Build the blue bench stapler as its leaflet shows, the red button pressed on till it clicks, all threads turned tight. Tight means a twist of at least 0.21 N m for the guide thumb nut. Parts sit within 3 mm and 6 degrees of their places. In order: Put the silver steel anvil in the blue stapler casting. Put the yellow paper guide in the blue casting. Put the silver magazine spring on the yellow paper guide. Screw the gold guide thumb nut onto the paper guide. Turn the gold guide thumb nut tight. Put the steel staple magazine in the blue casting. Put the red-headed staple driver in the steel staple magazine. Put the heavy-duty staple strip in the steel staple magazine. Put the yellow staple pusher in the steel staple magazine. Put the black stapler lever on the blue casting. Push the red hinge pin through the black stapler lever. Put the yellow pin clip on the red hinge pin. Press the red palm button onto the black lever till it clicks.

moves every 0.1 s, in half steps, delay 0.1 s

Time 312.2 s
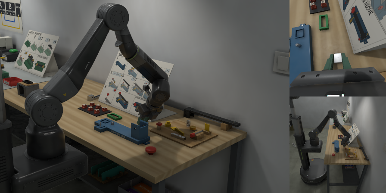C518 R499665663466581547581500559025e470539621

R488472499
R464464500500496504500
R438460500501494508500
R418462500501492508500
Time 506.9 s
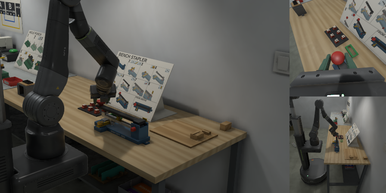C518 R452642669482571568597500525057e428515605

R500496498
R501486494
R501474488500500500524
R495468472
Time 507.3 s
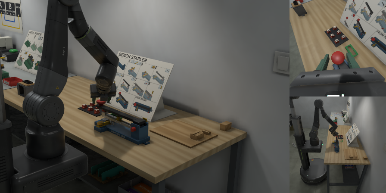C518 R452640668482571568597500525067e427515604

R487466451
R479468428
R473474410
R470482402
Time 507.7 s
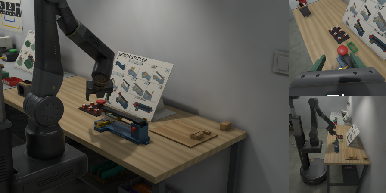C518 R448632653482571568597500525081e412512589

R468486401
R468488401
R468492403
R471498408
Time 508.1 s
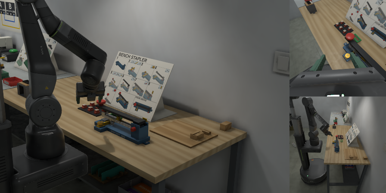C518 R441629630483571569597500525081e396512581

R474502418
R479506434
R485510451
R491510473
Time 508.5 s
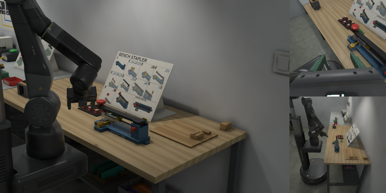C518 R436630615483570569597500525081e393513585

R497508488
R500506496
R500504498
hold
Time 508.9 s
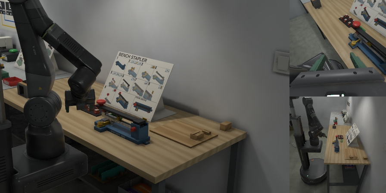C518 R436632614482571569597500525081e395512585

R500502500
hold
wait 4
R502500502
hold
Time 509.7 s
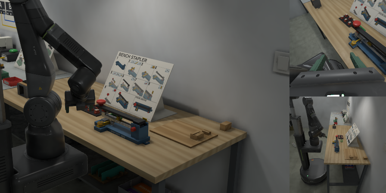C518 R436632613482571568597500525081e395512585

hold
hold
hold
hold
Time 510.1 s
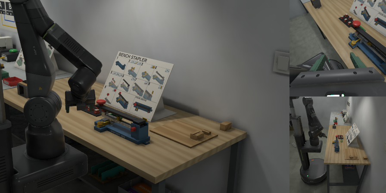C518 R436632614482571568597500525081e395512585

hold
hold
hold
hold
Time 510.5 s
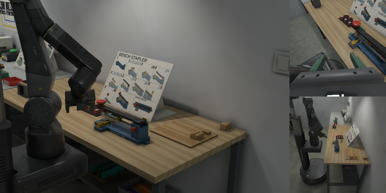C518 R436632614482571568597500525081e396512585

done
